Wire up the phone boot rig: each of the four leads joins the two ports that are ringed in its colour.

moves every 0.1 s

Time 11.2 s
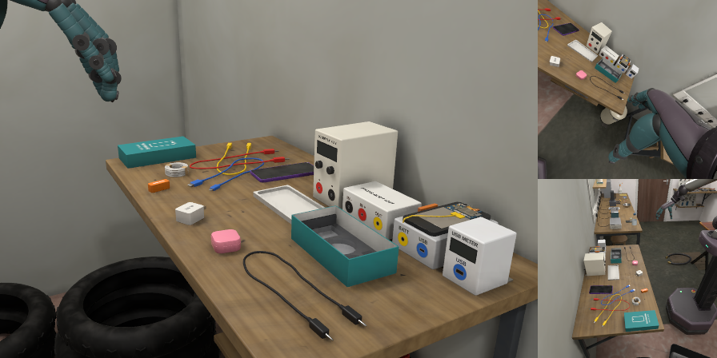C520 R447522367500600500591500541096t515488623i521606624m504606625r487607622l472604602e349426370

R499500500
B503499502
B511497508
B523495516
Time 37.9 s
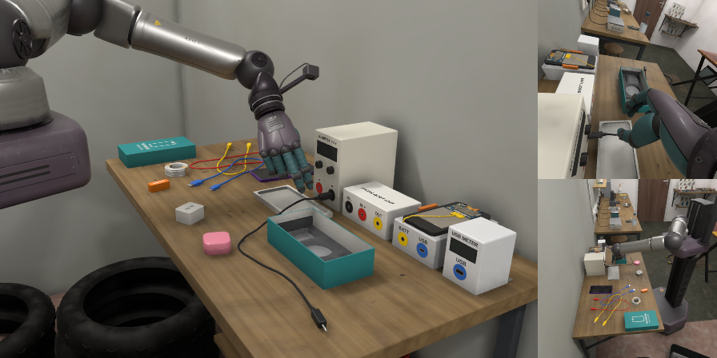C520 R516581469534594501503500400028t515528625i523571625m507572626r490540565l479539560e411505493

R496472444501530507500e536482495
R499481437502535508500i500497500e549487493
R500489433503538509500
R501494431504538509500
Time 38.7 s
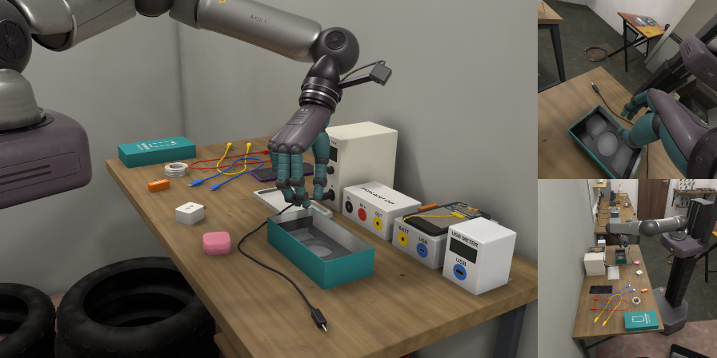C520 R516573424510599489426501433022t515529625i524565625m507565625r490540566l479539560e451497483

R501508431507537505500e569505451
R500513434507533504500e563509448
R499520443505524502500e549512455
R498524454503515501500e534514466
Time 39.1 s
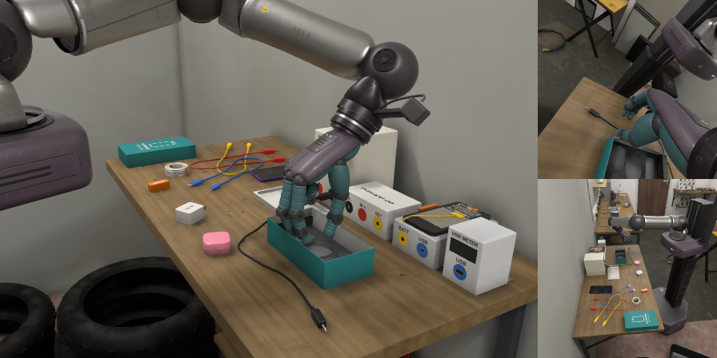C520 R516578402501600495405500468022t515529625i524565625m507565625r490540566l479539560e474500466

R497524469e521514478
R497520480e512514488
R498513490
hold
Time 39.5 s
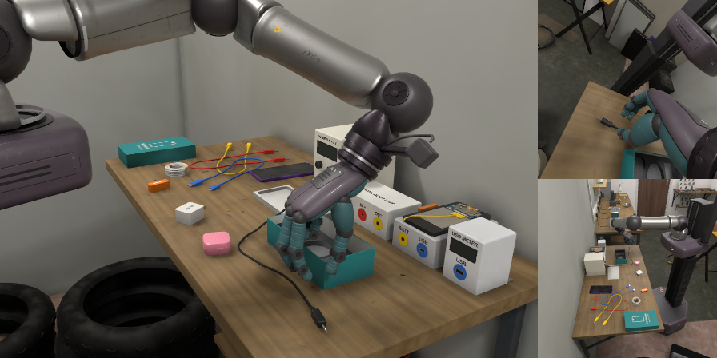C520 R516585393501600496404500474022t515529625i524565625m507565625r490540566l479539560e480504460

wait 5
R499500500
hold
hold
R498499500
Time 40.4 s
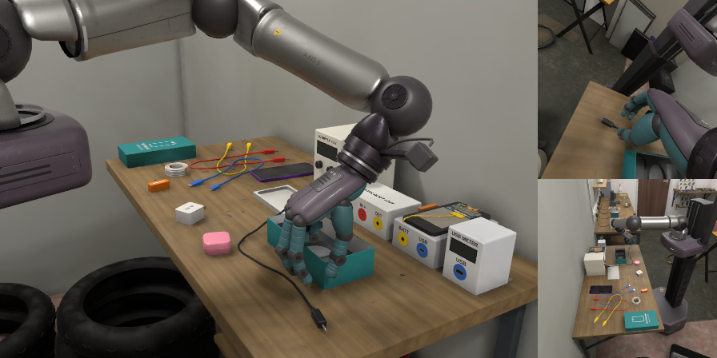C520 R516586393501600496404500473022t515529625i524565625m507565625r490540566l479539560e480505461

hold
R499499500
R499501499
R499506496
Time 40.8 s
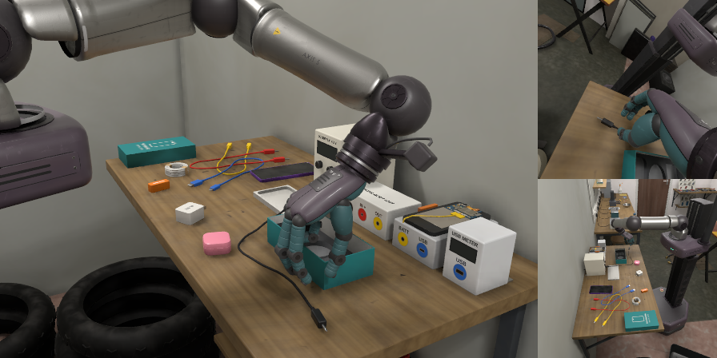C520 R516586393501600496404500473022t515529625i524565625m507565625r490540566l479539560e480505461

R499512493
R499519490501499500500
R500523489
R499524491501499499500
